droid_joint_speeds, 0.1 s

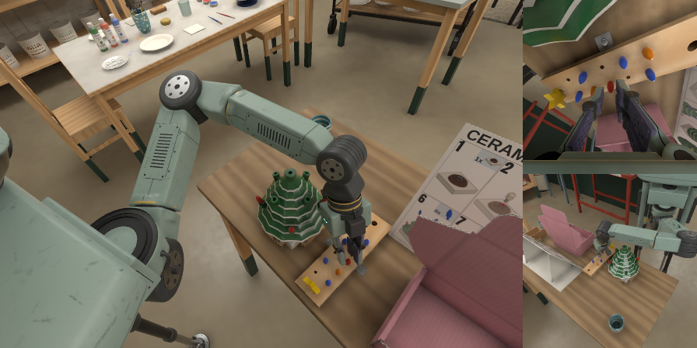R joints -26 109 83 123 58 69 -144, 479 -308 56, -22 -26 -94, 76 -65 0, 19. Torso joints 563. Base. Camera 217 -320 650, 49 40 -78, 51 -85 -11

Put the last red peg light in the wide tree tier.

[0.02, -0.03, 0.09, 0.02, 0.07, -0.06, 0.00, 0.84, 0.000, 0.000, 0.000, 0.00]
